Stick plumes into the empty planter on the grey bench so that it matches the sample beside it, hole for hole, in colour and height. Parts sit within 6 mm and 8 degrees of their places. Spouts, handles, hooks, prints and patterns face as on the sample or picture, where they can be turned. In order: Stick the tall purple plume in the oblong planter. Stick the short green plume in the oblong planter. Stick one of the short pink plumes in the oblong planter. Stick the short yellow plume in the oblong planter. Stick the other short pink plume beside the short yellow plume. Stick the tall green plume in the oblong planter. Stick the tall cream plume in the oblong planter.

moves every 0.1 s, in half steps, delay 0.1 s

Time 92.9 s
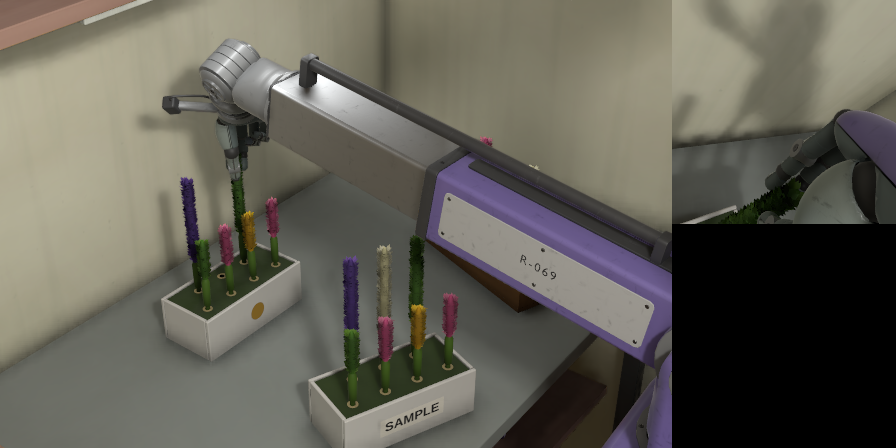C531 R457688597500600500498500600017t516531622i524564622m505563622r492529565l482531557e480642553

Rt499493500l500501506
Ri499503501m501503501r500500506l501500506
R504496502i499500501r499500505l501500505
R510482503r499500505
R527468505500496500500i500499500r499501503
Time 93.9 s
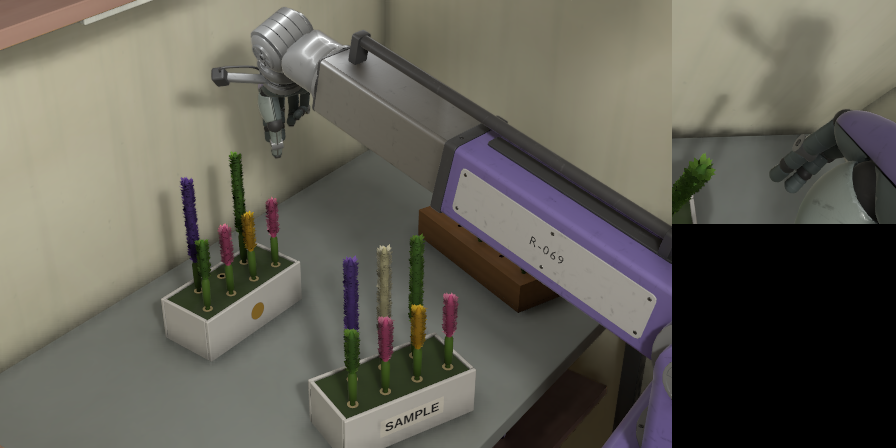C531 R475678600500600500490500599036t515522622i524572623m506573623r491531578l482531569e496635555

R615488507500484500500
R615488498500486500500
R615488490500486500500
R614490488500486500500
R615490486500486500500
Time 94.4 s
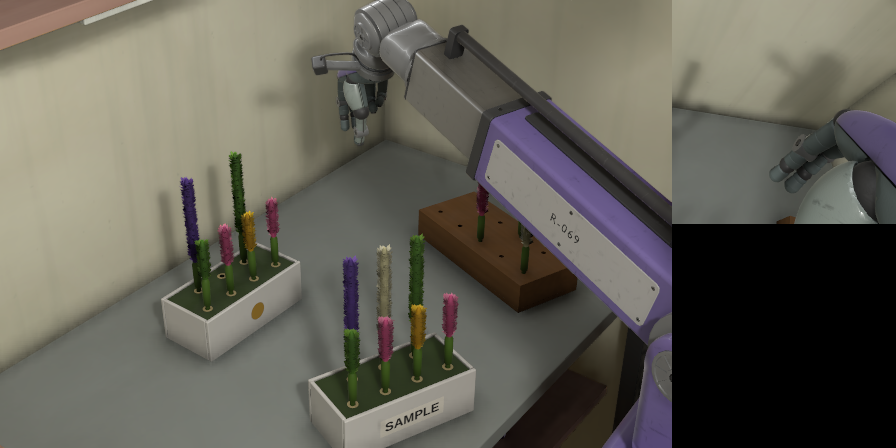C531 R504675601500600500476499597036t515522622i524572623m506573623r491531578l482532570e525632554

R614490488498486499500
R615490489499486497500
R615488489501486498500
R615490489500486500500
R613494490498486499500
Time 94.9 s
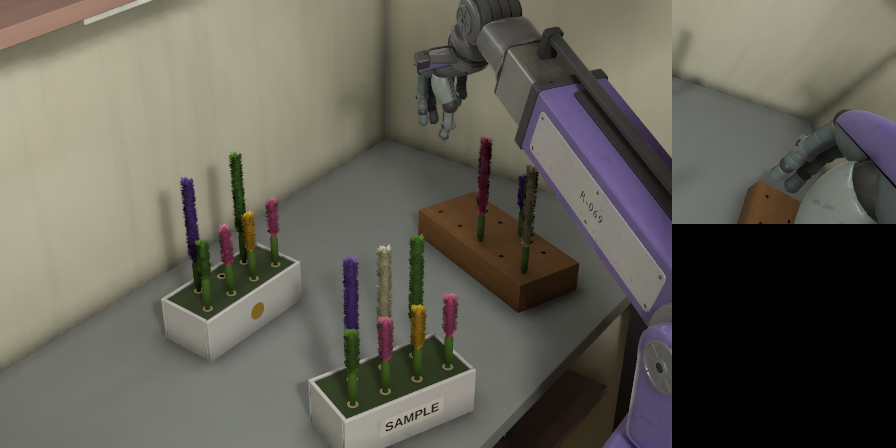C531 R534671597499600501464499593036t515522622i524572623m506573623r491531578l482532570e554630551

R611502489499486497500
R606512489501484498500
R595524489500484500500
R576530491498488499500
R555534492498492499500
